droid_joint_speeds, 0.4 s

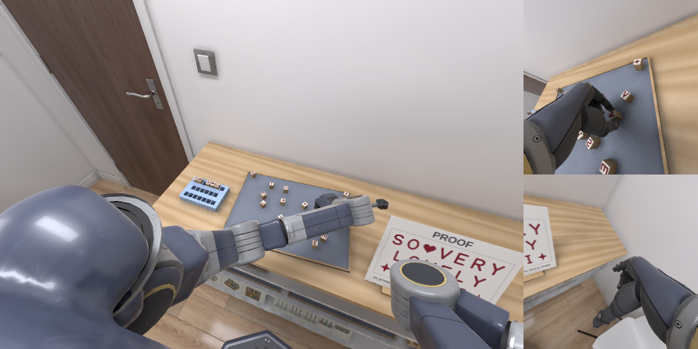R joints -13 59 71 127 -43 -99 -46, 334 -445 256, 0 0 -100, 68 -73 0, 72, tips 15 -12 123, 15 106 124, 6 44 75, -10 40 66, -22 39 60. L joints -7 41 -41 57 -11 -86 85, 581 62 32, 0 0 -100, -74 -68 0, 6, tips 15 -31 125, 16 -60 126, 7 -43 74, -10 -40 66, -21 -39 59. Torso joints 639. Base. Head 32 47. Camera 101 41 700, 58 36 -73, 53 -85 0

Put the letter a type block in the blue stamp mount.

[0.00, 0.00, 0.00, 0.00, 0.00, 0.00, 0.00, 0.25, 0.000, 0.000, 0.000, 0.000, 0.000, 0.000, 0.000, 0.000, 0.000, 0.000, 0.000, 0.000, 0.000, 0.000, 0.000, 0.00, 0.00, 0.00, 0.03, 0.00, -0.03, -0.02, 1.00, 0.002, -0.013, -0.007, 0.004, 0.017, -0.008, 0.000, 0.000, -0.007, 0.000, 0.000, -0.007, 0.002, 0.000, -0.006, 0.000, 0.000, 0.000, 0.000, 0.00, 0.00]
